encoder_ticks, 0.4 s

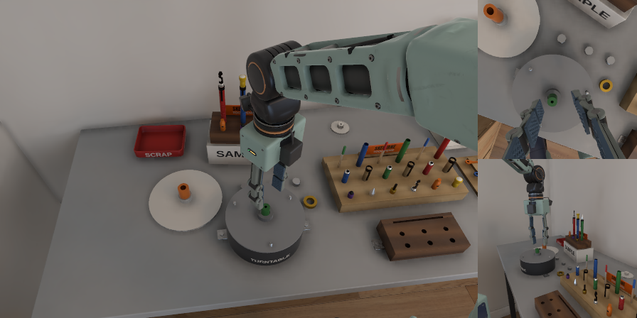R joints -11 9 -28 113 4 59 -16, 419 -101 138, 1 -1 -100, -5 -100 1, 49. Torso joints 243. Base. Camera 183 225 695, 45 -47 -76, -73 -68 -2
1922,2146,1734,3337,2096,2714,1869,49,243,0,0,2048

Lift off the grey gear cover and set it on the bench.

1920,2144,1745,3372,2102,2682,1836,49,243,0,0,2048
